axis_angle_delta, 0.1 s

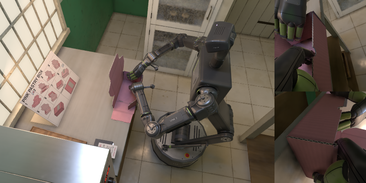R 526 -125 831, 76 -2 -65, 2 100 0, 19, tips 15 33 123, 21 69 125, 4 64 124, -12 64 121, -28 66 109. L 444 28 815, -4 13 -99, -37 92 14, 96, tips 16 12 123, 21 -106 124, 4 -108 125, -12 -107 122, -28 -103 103. Base. Camera 323 848 2075, 8 -56 -83, -98 -21 4

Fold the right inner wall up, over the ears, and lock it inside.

right position: 0.0 -0.4 0.4; rotation: 0.35 -0.79 0.51 0.2; gripper: 0.1; thumb: 0.5 3.5 -1.7; index: -0.1 -2.0 -0.7; middle: 0.0 -1.1 -0.4; ring: 0.0 -0.1 0.0; little: 0.0 0.0 0.0
left position: -0.2 0.3 -0.8; rotation: 0.72 0.66 -0.20 2.4; thumb: -0.3 0.1 -0.1; index: 0.0 0.0 0.0; middle: 0.2 -0.1 0.1; little: 0.0 -0.1 0.0
base: 0.0 0.0 0.0
